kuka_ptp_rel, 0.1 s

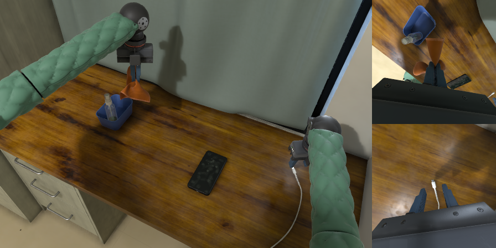R joints 50 16 -37 45 40 -75 -20, 1021 -269 792, 15 9 -98, 53 -85 0, 40. L joints 54 25 -39 64 46 -107 53, 959 317 979, -12 3 -99, 55 -83 -9, 4. Torso joints 846. Camera 311 -197 1638, 60 30 -74, 46 -89 1

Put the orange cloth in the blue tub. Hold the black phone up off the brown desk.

R: PTP_REL {A1 -0.02, A2 0.01, A3 0.00, A4 0.05, A5 0.00, A6 -0.02, A7 0.02}
L: PTP_REL {A1 0.93, A2 0.26, A3 0.20, A4 -2.80, A5 -0.53, A6 0.91, A7 -1.13}
L: GRIP(0.0)
